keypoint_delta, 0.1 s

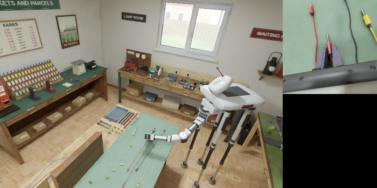R 221 1414 1341, 33 70 63, 89 0 -46, 14. Base. Camera 1431, 3 52 85, 100 -6 0

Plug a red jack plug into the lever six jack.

R501469499510499495486499508 B500500500
